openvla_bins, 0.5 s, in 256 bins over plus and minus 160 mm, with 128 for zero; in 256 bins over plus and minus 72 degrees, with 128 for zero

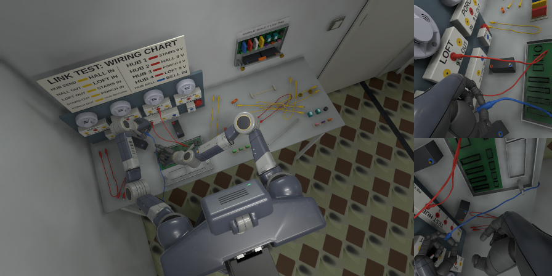R -251 54 1320, -86 -46 21, -10 56 82, 16, tips 15 25 124, 15 68 125, 7 44 74, -10 40 66, -22 39 60. L -328 -22 1403, -1 51 86, -50 74 -45, 1, tips 18 -35 106, 19 -55 108, 7 -45 63, -10 -43 55, -22 -42 51. Base. Camera 1474, -3 -36 -93

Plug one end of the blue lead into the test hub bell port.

128 128 128 128 128 128 43 128 128 128 128 128 128 128 128 128 128 128 128 128 128 128 128 128 128 128 128 128 0 128 128 128 128 128 128 128 128 128 128 128 128 128 128 128 128 128 128
